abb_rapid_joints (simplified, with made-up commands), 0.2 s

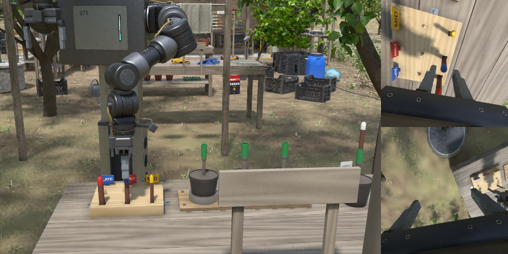R joints 146 15 -118 130 -47 34 -156, 369 -116 487, 0 0 -100, 0 100 0, 110. L joints 83 18 -113 66 -64 2 62, 605 220 134, 2 1 -100, 98 21 2, 36. Torso joints 889. Base. Camera 1736 555 588, -96 -12 -26, -13 99 0
T_ROB_R: MoveAbsJ [145.5,15.4,-118.5,129.5,-46.8,34.4,-156.1], v10, fine, tool0;
T_ROB_R: g_MoveTo 110.0;
T_ROB_L: MoveAbsJ [82.9,18.2,-112.7,66.0,-64.2,2.3,62.3], v10, fine, tool0;
T_ROB_L: g_MoveTo 35.9;
Set_torso [889.0];
Set_base [0.0,0.0,0.0];

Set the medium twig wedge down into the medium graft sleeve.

T_ROB_R: MoveAbsJ [145.3,15.4,-118.6,129.7,-46.8,33.9,-156.0], v10, fine, tool0;
T_ROB_L: MoveAbsJ [78.8,15.9,-115.2,60.0,-59.7,2.8,59.9], v200, fine, tool0;
Set_torso [891.3];
Set_base [-0.2,0.0,0.0];
